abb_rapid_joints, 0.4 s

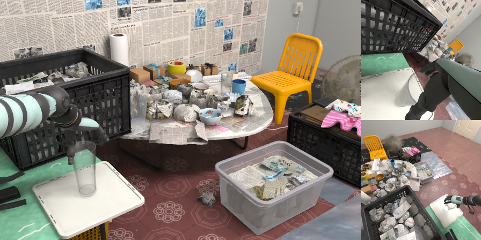R joints -41 14 67 8 -44 2, 427 349 168, 0 0 -100, 85 52 0, 96, tips 15 -12 123, 26 105 124, 5 106 125, -16 106 122, -40 102 103. Torso joints 57. Base. Camera 46 -503 720, 60 66 -45, 75 -66 2
MoveAbsJ [-40.7,13.5,67.1,7.6,-43.8,2.0], vmax, fine, tool0;
g_MoveTo 96.0;
Set_thumb [14.9,-12.2,123.0];
Set_index [25.9,105.3,124.4];
Set_middle [5.0,106.3,125.5];
Set_ring [-16.1,105.9,121.9];
Set_little [-39.8,102.2,103.1];
Set_torso [57.0];
Set_base [0.0,0.0,0.0];

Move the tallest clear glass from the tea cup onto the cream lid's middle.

MoveAbsJ [-40.9,12.0,76.8,9.1,-51.9,0.3], vmax, fine, tool0;
g_MoveTo 95.8;
Set_thumb [15.1,-12.2,123.2];
Set_index [26.3,105.5,124.3];
Set_middle [5.0,106.5,125.4];
Set_ring [-16.3,105.3,121.9];
Set_little [-39.6,101.8,103.3];
Set_base [-0.1,0.0,0.0];
